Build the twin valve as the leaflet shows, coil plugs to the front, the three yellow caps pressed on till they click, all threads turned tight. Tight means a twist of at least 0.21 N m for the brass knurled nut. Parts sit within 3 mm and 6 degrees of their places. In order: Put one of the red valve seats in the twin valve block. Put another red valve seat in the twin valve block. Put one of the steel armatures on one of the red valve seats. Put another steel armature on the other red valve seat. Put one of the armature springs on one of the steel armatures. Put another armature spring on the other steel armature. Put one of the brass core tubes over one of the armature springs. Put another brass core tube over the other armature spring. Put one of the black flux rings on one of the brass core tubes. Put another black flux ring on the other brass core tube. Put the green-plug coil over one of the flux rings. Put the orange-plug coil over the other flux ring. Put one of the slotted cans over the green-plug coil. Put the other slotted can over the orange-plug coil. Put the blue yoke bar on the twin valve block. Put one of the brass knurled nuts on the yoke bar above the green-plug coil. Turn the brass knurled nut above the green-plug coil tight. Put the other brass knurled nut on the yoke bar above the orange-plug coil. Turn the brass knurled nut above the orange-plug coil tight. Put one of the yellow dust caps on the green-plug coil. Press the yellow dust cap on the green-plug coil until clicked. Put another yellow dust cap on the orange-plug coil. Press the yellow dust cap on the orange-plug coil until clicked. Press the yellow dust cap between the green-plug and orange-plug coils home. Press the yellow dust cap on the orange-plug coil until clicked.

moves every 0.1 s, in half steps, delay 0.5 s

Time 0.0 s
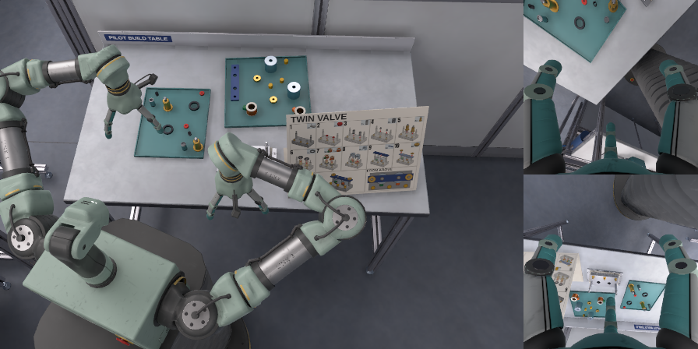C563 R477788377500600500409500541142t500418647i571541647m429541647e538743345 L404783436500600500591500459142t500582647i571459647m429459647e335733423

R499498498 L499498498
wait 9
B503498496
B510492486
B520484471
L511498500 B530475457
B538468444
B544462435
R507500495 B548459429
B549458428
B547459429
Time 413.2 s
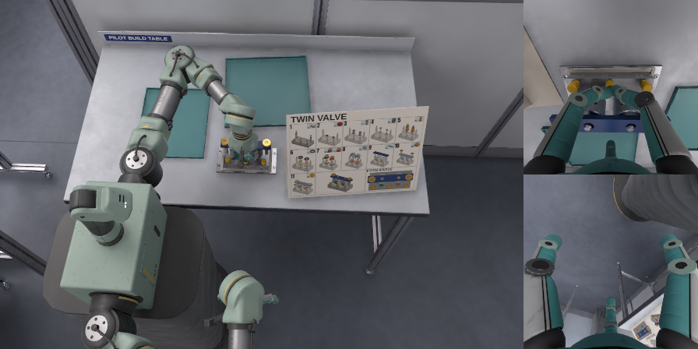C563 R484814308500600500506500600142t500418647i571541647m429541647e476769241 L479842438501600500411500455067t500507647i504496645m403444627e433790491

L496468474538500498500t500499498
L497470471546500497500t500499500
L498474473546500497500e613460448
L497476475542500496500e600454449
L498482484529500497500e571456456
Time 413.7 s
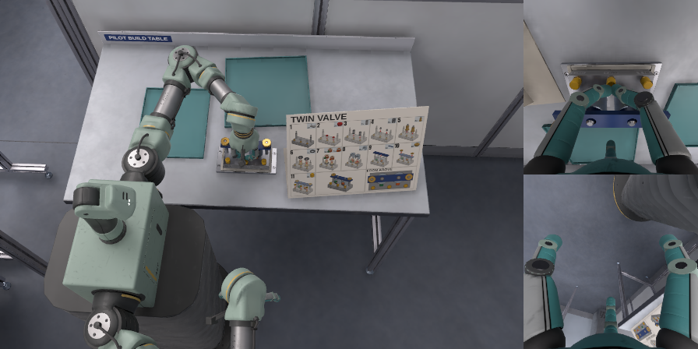C563 R485814309500600500506500600142t500418647i571541647m429541647e476769241 L479840439500600503411501455069t500509647i506497647m403444627e436789490

Le541472473
hold
hold
L497498499
hold
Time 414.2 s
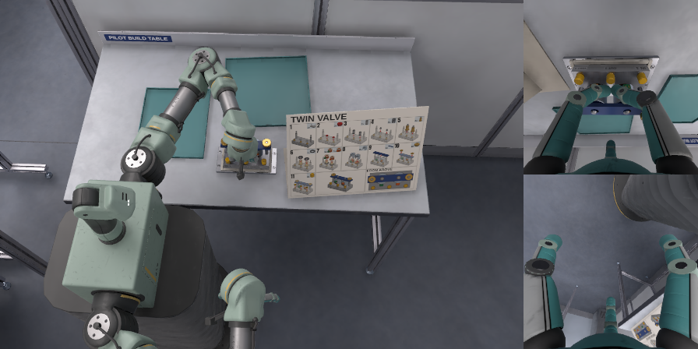C563 R485814308500600500506500600142t500418647i571541647m429541647e476769240 L479835435501596527411514457070t500509647i507496647m403444627e452784484

hold
hold
L497498497
L497500497
hold
hold
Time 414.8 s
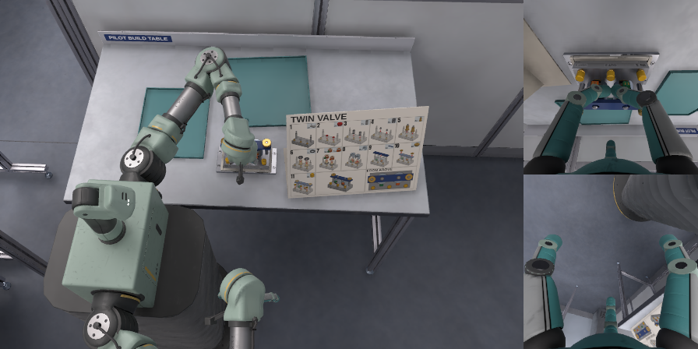C563 R485814308500600500506500600142t500418647i571541647m429541647e476769240 L479834434502594534411517458070t500509647i507496647m403444627e457781481

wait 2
L509500501494500502500
L519504505487500501500
L537508511475500502500
L550512517467500503500
L557514518462500502500
L559516519460500501500
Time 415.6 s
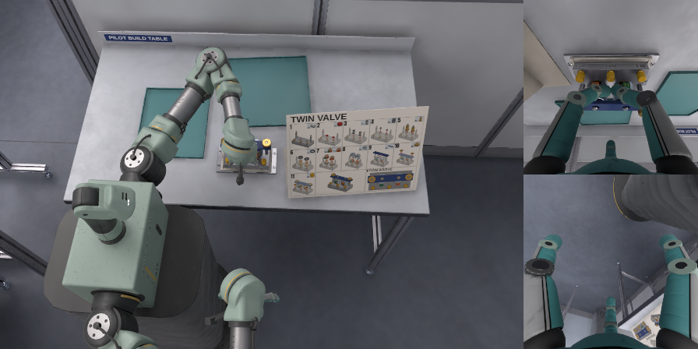C563 R485814308500600500506500600142t500418647i571541647m429541647e476769240 L479834434502594534411517458070t500509647i507496647m403444627e457781481

L554514517463500500500
L546514514468498500500
L530514510
L515516505
L505518502496500500500
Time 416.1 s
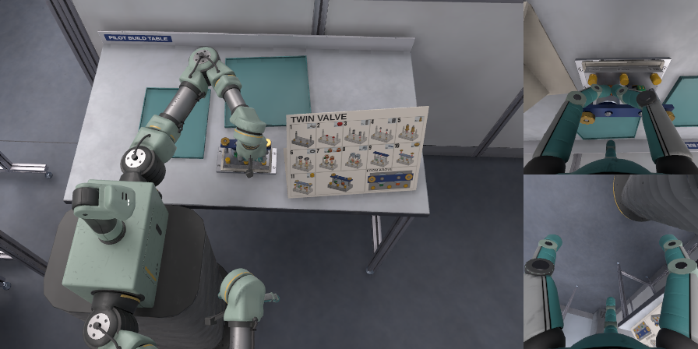C563 R485814308500600500506500600142t500418647i571541647m429541647e476769240 L488837436500599515411507455070t500509647i507496647m403444627e449786485

L500518500
L500522500
L499526503
L499530503t500498499i501500501
L500534504i504499503
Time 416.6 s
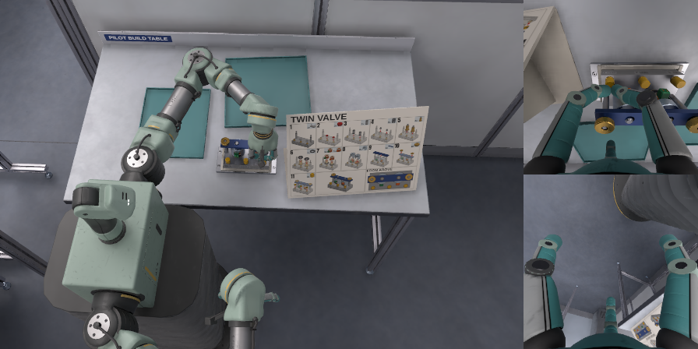C563 R485814308500600500506500600142t500418647i571541647m429541647e476769240 L494840438499600501411500454070t500509647i507496647m403444627e445788487

L502534506t500497499i506499504
L502532506i509499505
Lt500497500i511500505
Lt500496500i513500506
hold
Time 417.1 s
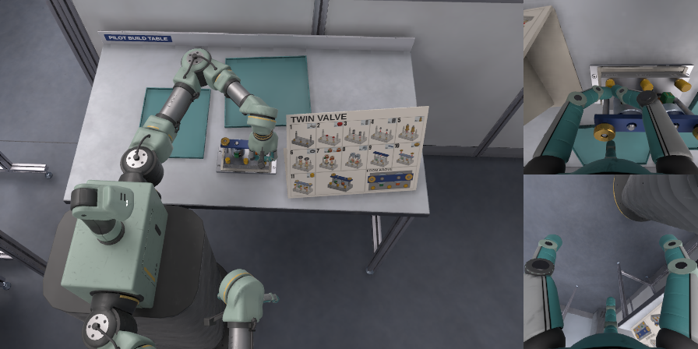C563 R484814308500600500506500600142t500418647i571541647m429541647e476769240 L494842438500600500411500454067t500508646i503497644m403444627e445789487

hold
L503536507
L503540507
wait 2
Lt500501500i506500504
Lt500499500i508501505
Lt500498499i509503504
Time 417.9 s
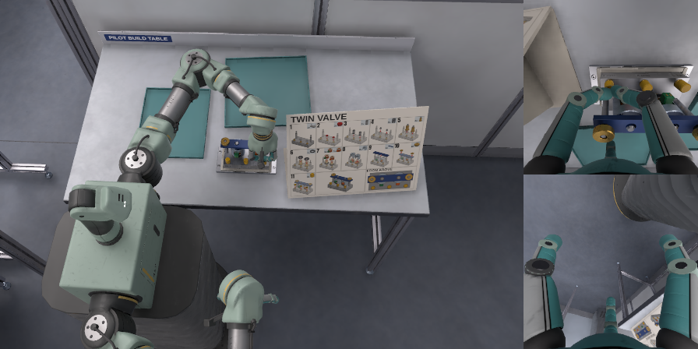C563 R484814308500600500506500600142t500418647i571541647m429541647e476769241 L494843438500600499411500454067t500508646i503496644m403444627e445790487

Lt500496499i511504505
L503534507t500498500i512504505
L501514504i513505505
L500494500
L497480499
L495472498504500499500i504497504
L482468492514500497500i502494504
L467466483526500496500i498494501
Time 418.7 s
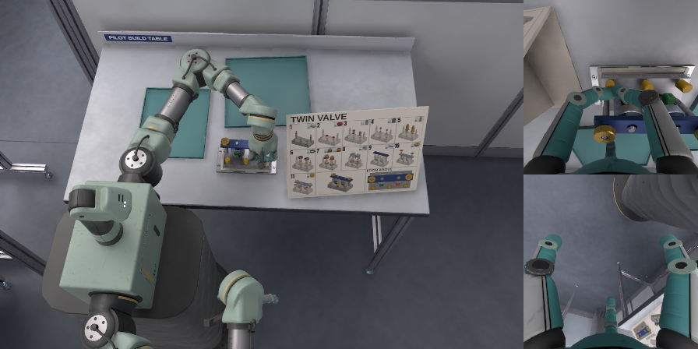C563 R484814308500600500506500600142t500418647i571541647m429541647e476769240 L494843438500600500411500455067t500509646i503497643m403444627e445790487

L454468476538500498500i498499499
L448470473547500498500i498502498
L449474475547500498500
L454476477542500498500
L466482486530500499500
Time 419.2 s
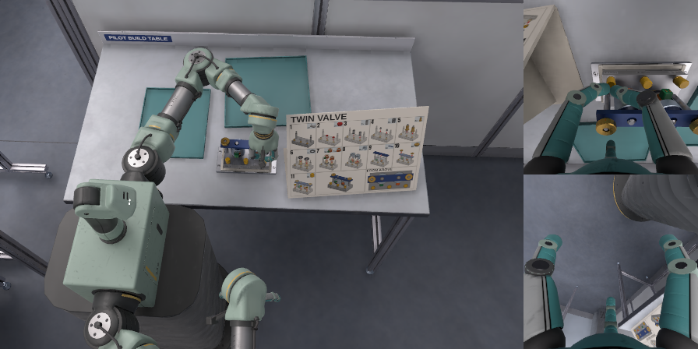C563 R485814309500600500506500600142t500418647i571541647m429541647e476769240 L493839438500600504411502454071t500507646i509494648m403444627e446788487

hold
L488494496
hold
hold
L499498498
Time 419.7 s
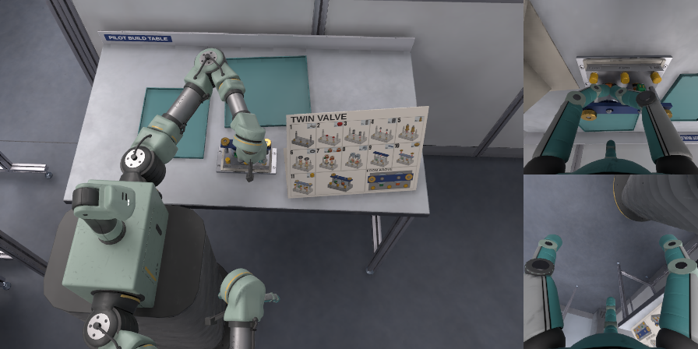C563 R485814308500600500506500600142t500418647i571541647m429541647e476769240 L485835434502595531411516457069t500507646i508495647m403444627e458782480

hold
hold
hold
hold
hold
L499472498t500528503i528484501m548528520e499470496
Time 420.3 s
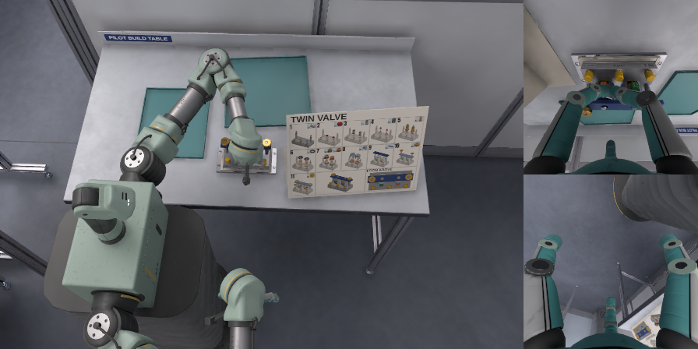C563 R485814308500600500506500600142t500418647i571541647m429541647e476769240 L484834434501594534411517457069t500507646i508495647m403444627e459781479

L499444498t500549501i544475499m543525520e495450493
L500408494t500549501i544475500m530517512e491420488
L500386485498502501500t500541498i538479497m499499501
L505380459492506501500t500531499i526485498m487492500
L511386431483512505500t500519499i517490498
L519404402474520506500t500509499
L524422383469524508500t500506499
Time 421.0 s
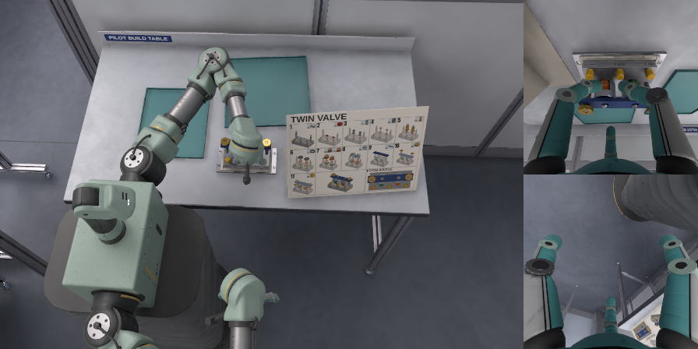C563 R485814308500600500506500600142t500418647i571541647m429541647e476769240 L484830434501594534411517457086t500542649i536479649m440466646e458775479

L526438371464528508500t500503499
L526448367464526506500
L525458374465524505500
L521466386471520503500
L517480407479514502500
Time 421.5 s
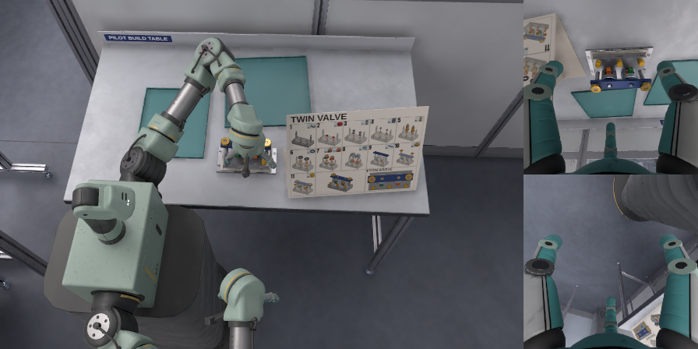C563 R485814308500600500506500600142t500418647i571541647m429541647e476769240 L486810424501597526408512462142t500580647i571459646m429459646e463763472

L511492431485510500500
L506498457
hold
hold
L497498497500500500500
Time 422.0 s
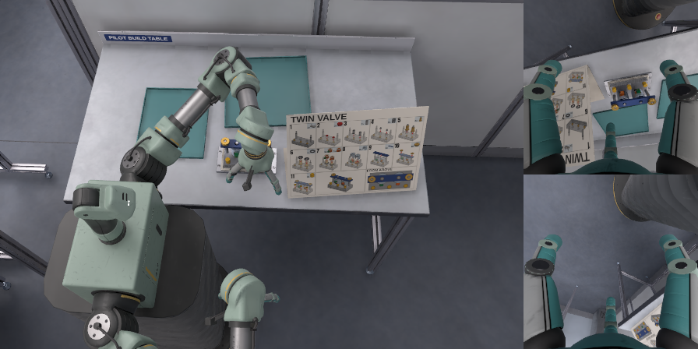C563 R485814308500600500506500600142t500418647i571541647m429541647e476769241 L491802400500600505403501476142t500582646i571459646m429459646e475761461

hold
L497498499
hold
hold
hold
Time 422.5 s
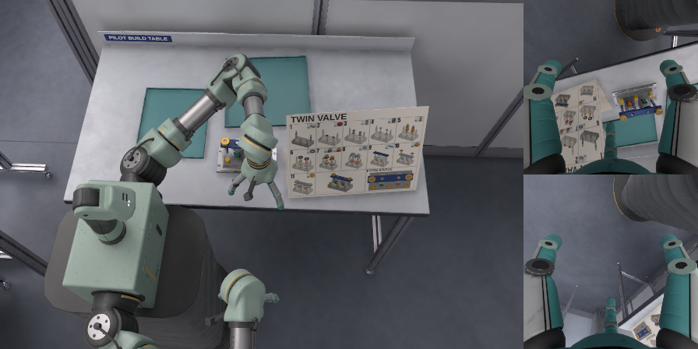C563 R485814308500600500506500600142t500418647i571541647m429541647e476769240 L493801393500600500402500479142t500582646i571459646m429459646e478762458

L496498501
hold
hold
hold
hold
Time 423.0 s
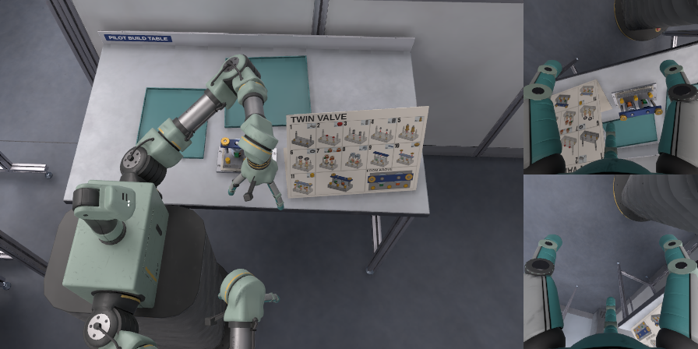C563 R485814308500600500506500600142t500418647i571541647m429541647e476769240 L493801393500600500402500479142t500582646i571459646m429459646e478762458

hold
hold
hold
hold
hold
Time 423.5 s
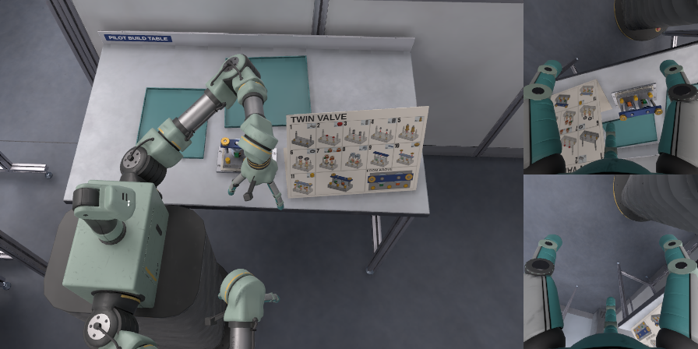C563 R485814308500600500506500600142t500418647i571541647m429541647e476769240 L493801393500600500402500479142t500582646i571459646m429459646e478762458

done
